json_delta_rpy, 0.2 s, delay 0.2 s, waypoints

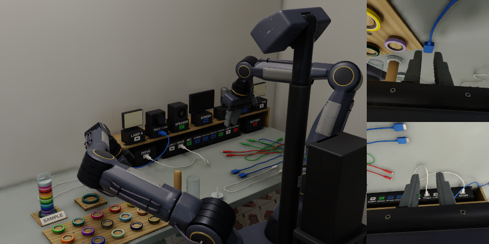R 407 -199 1047, 31 0 -95, 0 100 0, 25. L 545 119 858, -25 -52 -82, 90 -44 0, 18. Base. Camera -691 889 1593, 74 -58 -34, -62 -79 0

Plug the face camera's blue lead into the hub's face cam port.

{"right": {"position": {"x": 0.1, "y": -0.3, "z": -0.1}}, "left": {"position": {"x": -3.6, "y": -12.9, "z": -25.9}, "rotation": {"roll": 0.1, "pitch": -0.3, "yaw": 0.3}}, "base": {"forward": -0.1, "left": 0.8, "turn_left": 0.0}}
